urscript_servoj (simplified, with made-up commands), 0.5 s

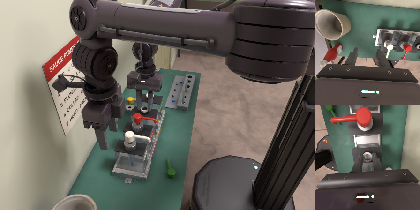R joints 96 -7 -114 73 -57 14 -97, 471 137 871, 0 18 -98, 100 2 0, 26. L joints 126 62 -129 92 -82 15 -64, 484 406 993, 0 0 -100, 0 -100 0, 51. Torso joints 728. Base. Camera 277 792 1434, 17 -76 -63, -98 -22 0
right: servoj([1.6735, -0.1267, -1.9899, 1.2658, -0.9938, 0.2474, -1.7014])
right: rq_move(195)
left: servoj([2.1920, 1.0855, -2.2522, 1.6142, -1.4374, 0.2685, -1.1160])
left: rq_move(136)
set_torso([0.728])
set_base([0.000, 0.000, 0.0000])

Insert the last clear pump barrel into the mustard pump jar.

right: servoj([1.6731, -0.1264, -1.9907, 1.2682, -0.9944, 0.2454, -1.6999])
right: rq_move(158)
left: servoj([2.1916, 1.0848, -2.2522, 1.6131, -1.4372, 0.2690, -1.1164])
set_base([0.000, 0.000, -0.0005])
